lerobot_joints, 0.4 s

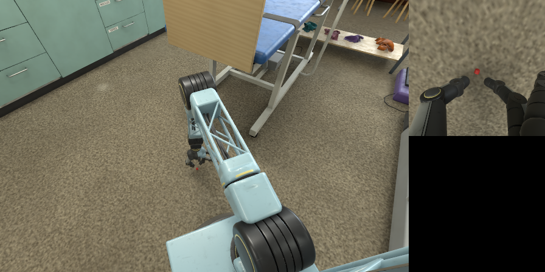R joints -1 77 -3 90 14 13 76, 708 -22 79, 1 0 -100, 0 -100 0, 31, tips 0 -28 176, 30 125 157, 0 26 178, -30 125 157. Torso joints 82. Base. Head -20 50. Camera 12 177 1229, 60 -22 -77, -34 -94 0
{"j1.pos": -0.8, "j2.pos": 76.9, "j3.pos": -3.5, "j4.pos": 89.7, "j5.pos": 14.2, "j6.pos": 13.3, "j7.pos": 76.4, "grip.pos": 20, "thumb_x.pos": 0.0, "thumb_y.pos": -28.0, "thumb_z.pos": 175.7, "index_x.pos": 30.3, "index_y.pos": 124.6, "index_z.pos": 157.1, "middle_x.pos": 0.0, "middle_y.pos": 26.0, "middle_z.pos": 178.4, "ring_x.pos": -30.3, "ring_y.pos": 124.6, "ring_z.pos": 157.1, "t1.pos": 82.3, "forward.pos": 0.0, "left.pos": 0.0, "turn_left.pos": 0.0, "pan.pos": -20.0, "tilt.pos": 50.1}

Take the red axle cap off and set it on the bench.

{"j1.pos": -2.3, "j2.pos": 83.0, "j3.pos": -7.6, "j4.pos": 75.0, "j5.pos": 16.4, "j6.pos": 37.0, "j7.pos": 83.5, "grip.pos": 20, "thumb_x.pos": 0.0, "thumb_y.pos": -27.8, "thumb_z.pos": 175.6, "index_x.pos": 30.3, "index_y.pos": 124.9, "index_z.pos": 156.8, "middle_x.pos": 0.0, "middle_y.pos": 26.3, "middle_z.pos": 178.3, "ring_x.pos": -30.3, "ring_y.pos": 124.9, "ring_z.pos": 156.8, "t1.pos": 82.2, "forward.pos": 0.0, "left.pos": 0.0, "turn_left.pos": 0.0, "pan.pos": -19.9, "tilt.pos": 50.1}
